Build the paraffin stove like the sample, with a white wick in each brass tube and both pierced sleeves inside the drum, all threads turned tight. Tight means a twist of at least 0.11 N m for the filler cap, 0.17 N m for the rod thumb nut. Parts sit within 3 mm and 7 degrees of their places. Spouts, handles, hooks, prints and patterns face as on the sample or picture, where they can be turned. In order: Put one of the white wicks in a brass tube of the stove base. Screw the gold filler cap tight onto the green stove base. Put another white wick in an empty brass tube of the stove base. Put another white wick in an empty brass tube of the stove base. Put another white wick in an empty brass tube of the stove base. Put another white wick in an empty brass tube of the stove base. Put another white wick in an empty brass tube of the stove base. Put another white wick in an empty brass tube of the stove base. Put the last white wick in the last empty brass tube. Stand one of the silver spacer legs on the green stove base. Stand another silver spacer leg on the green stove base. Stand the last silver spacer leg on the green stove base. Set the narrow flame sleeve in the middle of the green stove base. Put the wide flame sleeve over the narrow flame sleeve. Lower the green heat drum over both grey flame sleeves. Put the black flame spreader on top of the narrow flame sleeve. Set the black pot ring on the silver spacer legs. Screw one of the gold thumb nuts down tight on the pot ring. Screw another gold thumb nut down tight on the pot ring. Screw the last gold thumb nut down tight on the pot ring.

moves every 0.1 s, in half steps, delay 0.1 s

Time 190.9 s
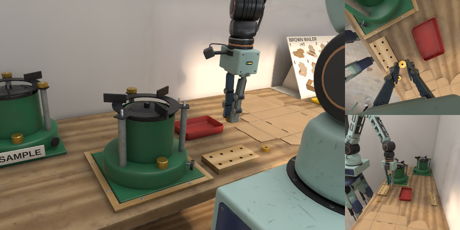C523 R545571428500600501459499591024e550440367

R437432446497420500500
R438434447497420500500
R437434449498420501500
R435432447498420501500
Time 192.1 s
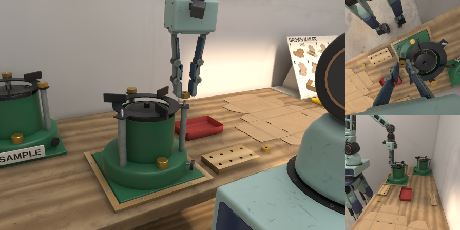C523 R511546399500600501407500464024e555429338

hold
hold
R501504502
R503508503
R503512503
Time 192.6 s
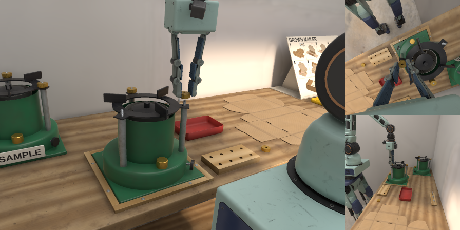C523 R511546399500600501406500465024e555429338

R501512502
R500510500
R499506498
R499504498
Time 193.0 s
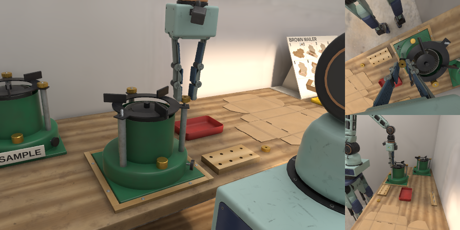C523 R512549399500600501406500465024e554430339

R500502500
hold
hold
R500506500
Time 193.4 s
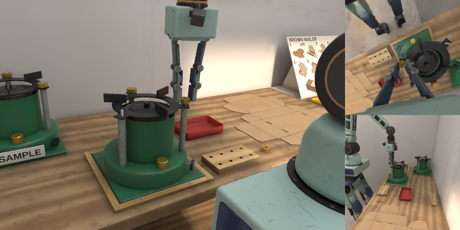C523 R512549399500600501406500465024e554430339

R500510500500504500500
R500508500499522498500
R500504500499546498500
R500504500500576500500
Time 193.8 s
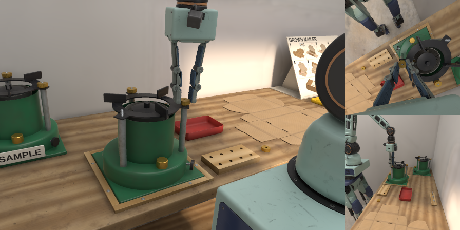C523 R512550399500600500403500476024e554430340

R500504500500600500500
R500504500500610500500
R500504500500610500500
R500504500500610500500
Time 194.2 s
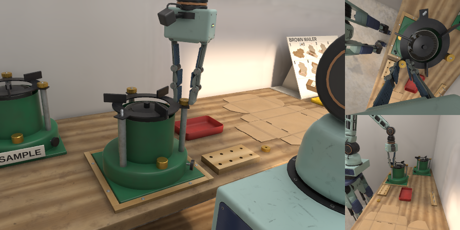C523 R512550399500600501412500547024e553430340

R500504500500612500500
R498504501500612500500
R498504501500612500500
R498504501500610500500
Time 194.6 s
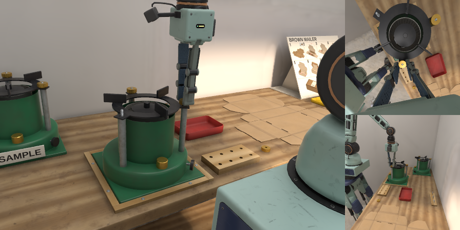C523 R512550399500600500475500597024e553430340

R498504501500610500500
R498504501500612500500
R498504501500612500500
R498504501500612500500
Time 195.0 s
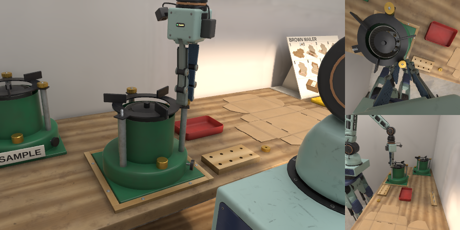C523 R512550399501600500554500584024e552430339

R500504503500610500500
R500504503500610500500
R500504503500612500500
R500504503500612500500
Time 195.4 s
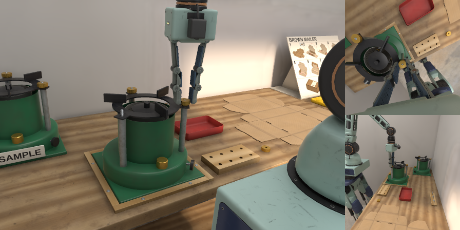C523 R512550399500600499599500517024e552430339

R500504503500612500500
R500504503500612500500
R500504503502610499500
R500504503502612499500
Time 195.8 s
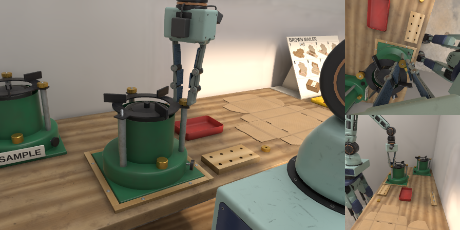C523 R512550399500600499579500439024e551430339

R501504502502612499500
R501504502501612502500
R501504502501612502500
R500504503500610500500
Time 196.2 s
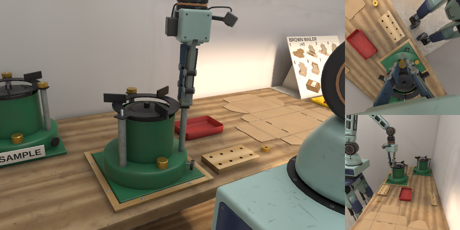C523 R512550399499600500508500400024e551430338

R500504503499608498500
R500504503500590500500
R500504503502560499511
R500504503502512499500
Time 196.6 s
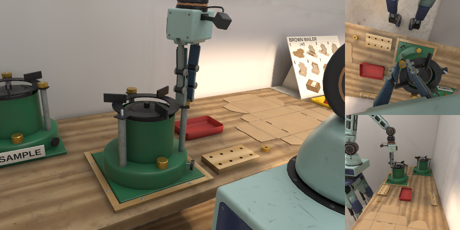C523 R512550399499600500442500419024e551430338

R500502500500466500500
R502498499500426500500
R500498500500402500500
R498498501500394500500
